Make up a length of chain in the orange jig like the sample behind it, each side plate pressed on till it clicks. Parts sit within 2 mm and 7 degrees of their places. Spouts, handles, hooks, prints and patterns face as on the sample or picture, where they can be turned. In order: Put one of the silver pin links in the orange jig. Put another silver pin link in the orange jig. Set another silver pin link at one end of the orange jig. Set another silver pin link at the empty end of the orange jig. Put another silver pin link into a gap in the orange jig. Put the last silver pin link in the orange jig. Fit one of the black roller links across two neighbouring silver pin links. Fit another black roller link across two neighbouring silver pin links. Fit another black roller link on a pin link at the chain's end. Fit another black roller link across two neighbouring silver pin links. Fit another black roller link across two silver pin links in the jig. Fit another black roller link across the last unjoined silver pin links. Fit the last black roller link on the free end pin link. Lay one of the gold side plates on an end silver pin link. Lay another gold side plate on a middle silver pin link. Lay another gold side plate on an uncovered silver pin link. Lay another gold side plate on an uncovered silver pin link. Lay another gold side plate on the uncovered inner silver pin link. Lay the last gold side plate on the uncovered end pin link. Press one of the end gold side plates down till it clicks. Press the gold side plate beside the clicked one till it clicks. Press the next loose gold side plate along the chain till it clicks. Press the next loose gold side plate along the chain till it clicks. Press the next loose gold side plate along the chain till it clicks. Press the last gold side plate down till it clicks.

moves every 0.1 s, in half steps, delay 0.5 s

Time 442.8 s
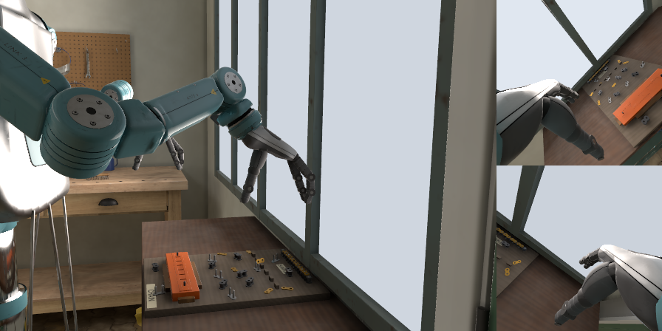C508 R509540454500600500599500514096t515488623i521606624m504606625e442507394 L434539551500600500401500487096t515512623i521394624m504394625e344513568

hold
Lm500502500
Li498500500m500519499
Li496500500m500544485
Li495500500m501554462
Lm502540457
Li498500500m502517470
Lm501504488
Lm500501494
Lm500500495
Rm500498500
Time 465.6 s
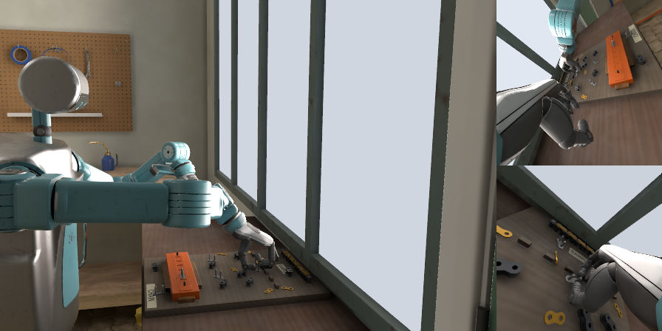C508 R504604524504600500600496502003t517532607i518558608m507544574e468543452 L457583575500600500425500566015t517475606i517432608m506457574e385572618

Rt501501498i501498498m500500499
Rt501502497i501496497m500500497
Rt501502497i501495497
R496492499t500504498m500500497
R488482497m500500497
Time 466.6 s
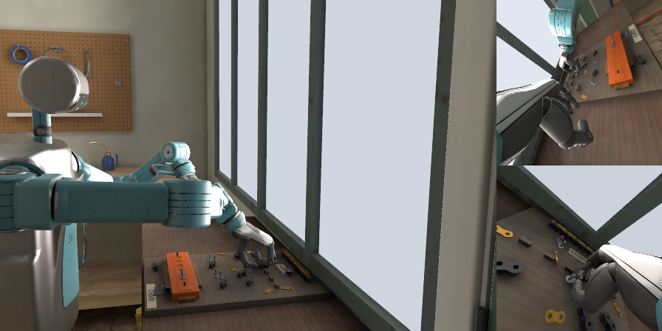C508 R503603524504600500600496502000t518536606i519551607m507544570e468542451 L457583575500600500425500566015t517475606i517432608m506457574e386572618

R406490481498508508500e500498502
R404490481498508508500m500500497e498500508
R406490481499508506500e496498516
R414492483499506506500e495482521
R425494486500506508500m500501499e494466523
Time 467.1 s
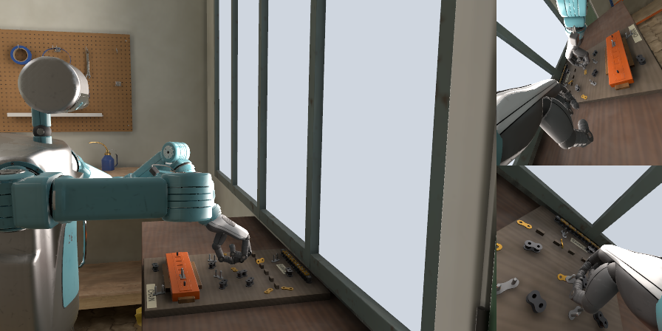C508 R480598519498600500600502496000t517536606i519552607m507544565e468539449 L457583575500600500425500566015t517475606i517432608m506457574e385572618

R445502489e492466523
R465510494e493482519
R484510498
R496508501
hold
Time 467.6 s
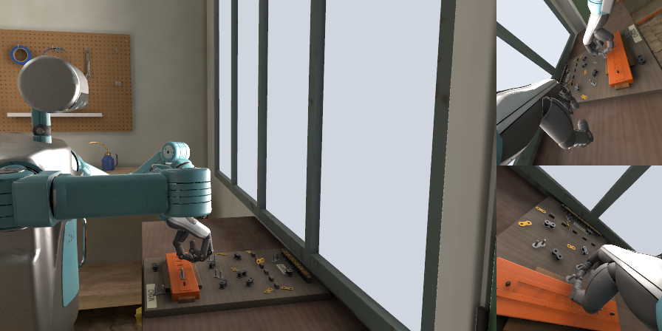C508 R459596515494600500599506491000t517536606i519552607m507544563e467535452 L457583575500600500425500566015t517475606i517432608m506457574e385572618

R500502500
hold
hold
R500500500500502500500
R498502500501506494500
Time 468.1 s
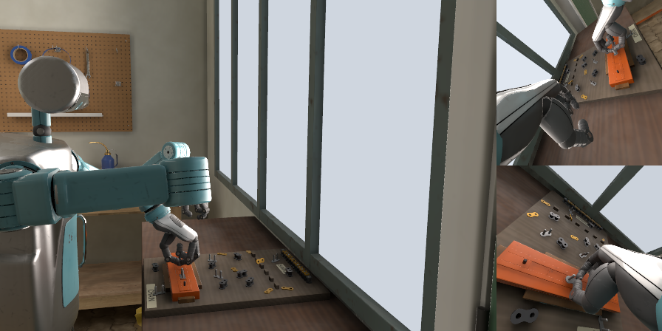C508 R455598514492600500599508490000t517536606i519552607m507545562e467533454 L457583575500600500425500566015t517475606i517432608m506457574e385572618

R498504500504508491500
R500506498504506493500
R505506497
R505508497
R505508497
hold
R502502500
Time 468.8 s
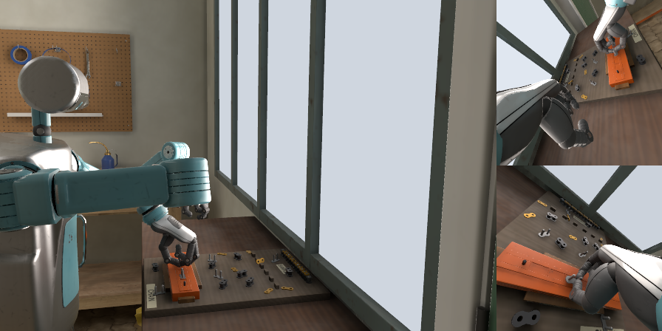C508 R455599514497600503599503486000t517536606i519552607m507545562e467534456 L457583575500600500425500566015t517475606i517432608m506457574e385572618

hold
R500502500
hold
hold
Rt500502499i500498499
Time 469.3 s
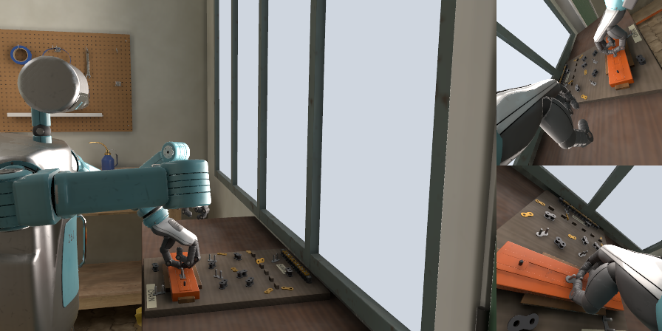C508 R455600514497600503599503486000t517536606i519551607m507545562e467535455 L457583575500600500425500566015t517475606i517432608m506457574e385572618

Rt500499500i500499500
Ri500501500
Rt500498500i500502500
Rt500498500i500503500
Rt500497500i500504500
Rt500492501i498514501m500499504
Rt499491500i497518500m500499506
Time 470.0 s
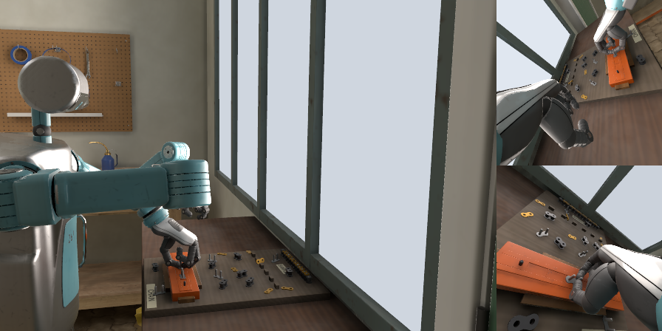C508 R455600514497600503599503486000t517535606i519552607m507545562e467535455 L457583575500600500425500566015t517475606i517432608m506457574e385572618

Rt500494500i497517500m499500507
Rt500499500i498508500m499500506
Ri500499501m500500505
Ri500495501m500500504
R500494500
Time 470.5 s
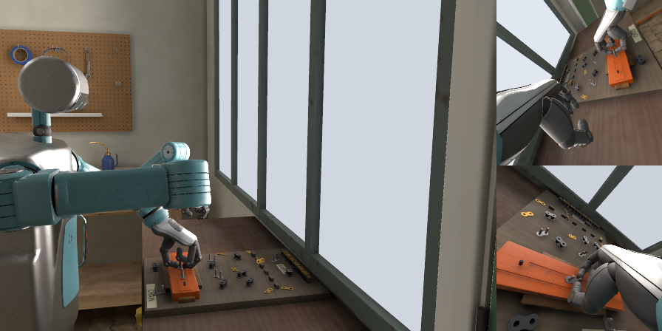C508 R455600514497600503599503486013t517527606i518565607m507544566e467535455 L457583575500600500425500566015t517475606i517432608m506457574e385572618

R500482500m500500501
R498468493498504500500i500499500e498472500
R492458484496510501500e496452501
R488462474494524501500e489438510
R484476465489540502500e480430524
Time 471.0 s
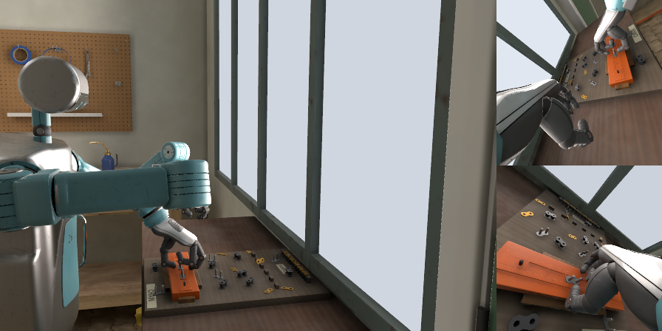C508 R455600514497600503599503486016t517525606i517569608m506544574e467535455 L457583575500600500425500566015t517475606i517432608m506457574e385572618

R481488458485552503500e474430531
R479496452483556502500e474442531
R477500449483556504500e480460522
R478500447484556508500e486470507 Le496496501
R480500448486556509500e490474500
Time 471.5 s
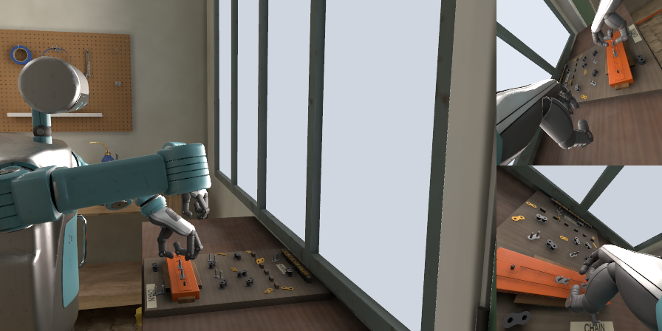C508 R453591508497600499595503469015t517526606i517568608m506544574e464522457 L457583575500600500425500566015t517475606i517432608m506457574e385572618

R481506452487556511500e495486497
R485512461489546510500e497490495
R487524468492532506500e495492503
R491530477495516503500e496498507
R495530488498506501500e495500513
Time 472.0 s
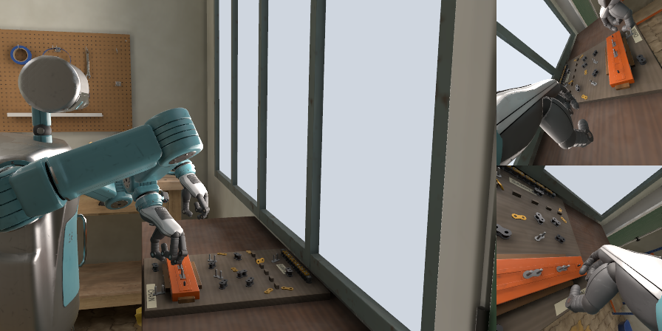C508 R447591495488599488567499426015t517526606i517568608m506544574e459511461 L457583575500600500425500566015t517475606i517432608m506457574e385572618

R499524496
hold
hold
hold
hold
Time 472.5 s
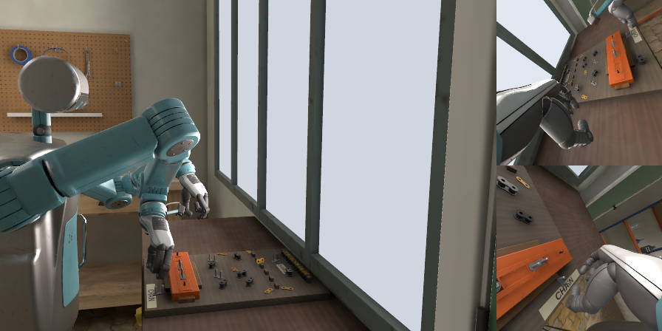C508 R444596487480597486546497411015t517526606i517568608m506544574e458509462 L457583575500600500425500566015t517475606i517432608m506457574e385572618

R500506500t501505500i501495500
R498512500
R500520502e497506514
R500522502t500502500e494500515
R500520500t500498500i500499499
R500514500t500500499i500496498m500500498
